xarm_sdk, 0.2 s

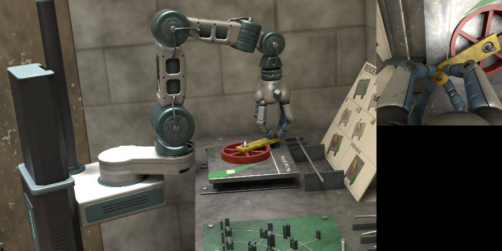R 479 -179 96, 0 0 -100, -34 94 0, 25, tips 0 -22 156, 22 0 157, 0 22 156, -22 0 157. Base. Camera -379 -1489 572, 39 88 -27, 90 -43 -9
arm.set_servo_cartesian([478.5, -178.6, 96.1, -179.8, 0.1, -160.3])
arm.set_gripper_position(133)
arm.move_thumb(0.0, -21.7, 156.1)
arm.move_index(22.3, 0.0, 156.8)
arm.move_middle(0.0, 22.5, 156.5)
arm.move_ring(-21.7, 0.0, 157.0)
base.move(0.0, 0.0, 0.0)

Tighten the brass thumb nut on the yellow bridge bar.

arm.set_servo_cartesian([478.6, -178.5, 97.1, -179.8, 0.1, -190.8])
arm.set_gripper_position(54)
arm.move_thumb(0.0, 4.2, 141.2)
arm.move_index(-17.5, 0.0, 128.8)
arm.move_middle(0.0, -15.4, 129.5)
arm.move_ring(18.1, 0.0, 128.1)
base.move(0.1, 0.0, 0.0)
